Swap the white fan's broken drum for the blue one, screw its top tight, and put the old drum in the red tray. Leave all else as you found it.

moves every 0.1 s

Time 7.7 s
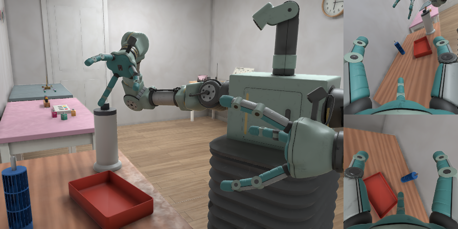C513 R456528450477550416403495523142t500418647i571541647m429541647e466552544 L530542367420507559560503580142t500582647i571459647m429459647e631584340

R501499501 L501499500
R501496501 L501496500
R501489500e500489500 L501489500e499491500
R502479500e500480500 L502480501e499482500
R502471500e500471501 L502471501e499473500
R502468501e500468501 L502468501e499471499
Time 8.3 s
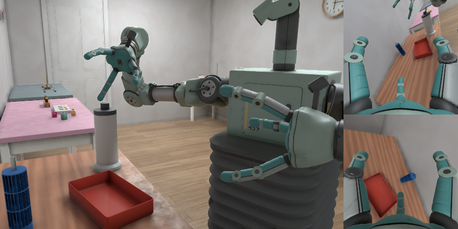C513 R456523450477550416403495523142t500418647i571541647m429541647e466546544 L530537368420507560560503580142t500582647i571459647m429459647e630578340

R502469501e500469501 L502469500e498471499
R501474501e500475500 L501474500e500475500
R501483500e500484499 L501483500e501482502
hold
hold
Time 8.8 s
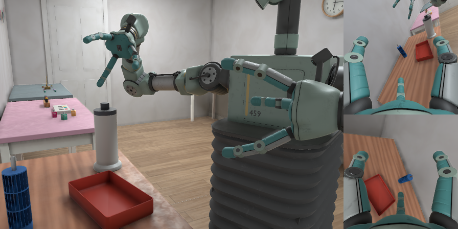C513 R456513450477550416403495523142t500418647i571541647m429541647e466537544 L530528367420507559560503580142t500582647i571459647m429459647e631569340

hold
hold
hold
R502498501
B500499498
B501497491
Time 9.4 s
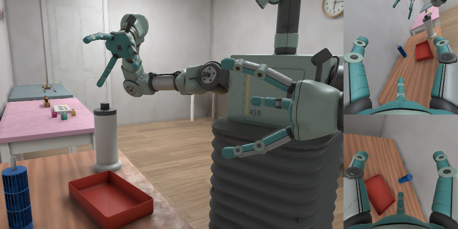C513 R456513450477550416403495523142t500418647i571541647m429541647e466537544 L530528367420507560560503580142t500582647i571459647m429459647e630569340

B502493482
B502489472
B503486464
B503483455
B504480447
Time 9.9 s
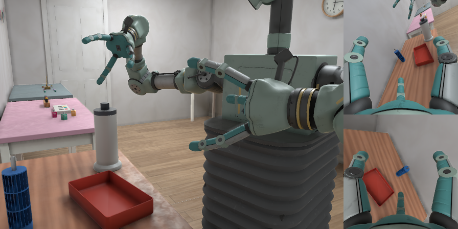C513 R451513466469550419406495533142t500418647i571541647m429541647e470537559 L516528377427507568568503573142t500582647i571459647m429459647e612569339

B504476439
B505474432
B505472427
B505470422
B505468418
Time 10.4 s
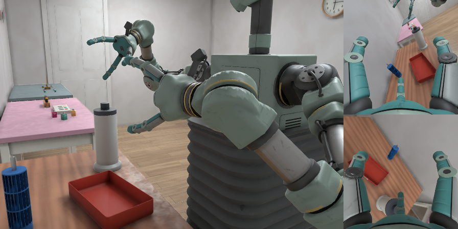C513 R444513507450550429417495555142t500418647i571541647m429541647e485537592 L485528404445507583583503555142t500582647i571459647m429459647e571569344

B505467415
B505467413
B505467412
B505467412
B505467413
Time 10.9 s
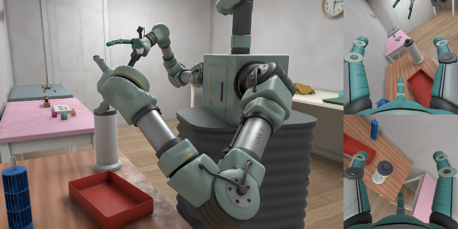C513 R450513558431550447437495578142t500418647i571541647m429541647e515537627 L459528448473507596596503527142t500582647i571459647m429459647e522569365

B505467415
B506468419
B505470423
B505473428
B504475434
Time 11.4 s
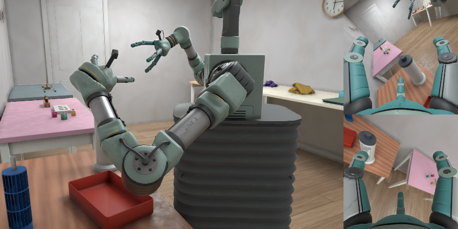C513 R466514599420550466459495591142t500418647i571541647m429541647e551537651 L447528490498507600600503502142t500582647i571459647m429459647e484569397

B504478441
B504480449
B503484457
B503487465
B502490474
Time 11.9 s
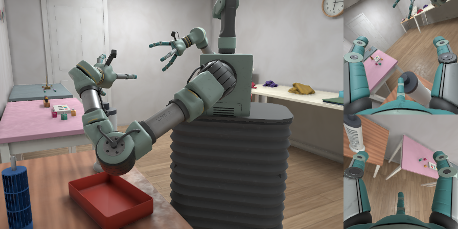C513 R487513626415550483478495597142t500418647i571541647m429541647e575537659 L446528523518507598598503482142t500582647i571459647m429459647e466569421

B502494484
B500497493
hold
hold
hold
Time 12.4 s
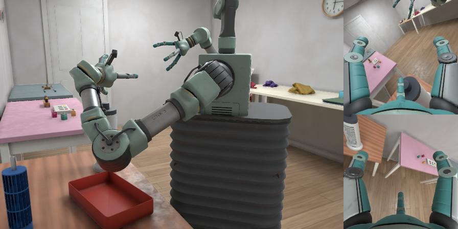C513 R490513630414550486481495598142t500418647i571541647m429541647e580537660 L446528528521507598598503479142t500582647i571459647m429459647e463569425

hold
hold
R498502497500499500500 L500498500498500500500t500492500i493504500m507504500
R495507493500498501500 L498497500496500501500t500488500i489506500m511506500
R487517488499496502500 L495496501492500502500t500489500i490506500m510506500
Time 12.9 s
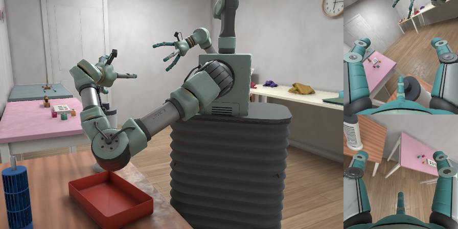C513 R489514629415550485480495598142t500418647i571541647m429541647e580538660 L446528528521509597598503479134t500575647i565463647m435463647e462568426

R480526484498495503500 L492495502488500503500t500497501i496502501m504502501
R472536480497493504500 L489495504483500504500t500487503i481511503m519511503
R467542476496491505500 L488495505479500504500t500501500i498501500m502501500
R464547472496490505500 L487496506477500505500t500501498
R464549470496490506500e480544490 L488497506476499505500t500503498i502499498m498499498
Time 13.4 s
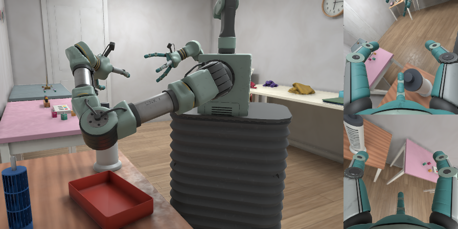C513 R477529621414544474470498595142t500418647i571541647m429541647e575550659 L441527530520533592597503478113t500568648i555468648m445468648e454552428

R467550468496490506500e478548486 L489498505477499505500t500485500i481511499m519511499
R470550466496490506500e478552482 L490499505477499505500t500499500i503498499m497498499
R475550464496489506500e481553477 L491501504476500505500i507496499m493496499
R479551461496489506500e485553473 L492502504476500505500
R485552459496489506500e490552469 L493504504476500505500
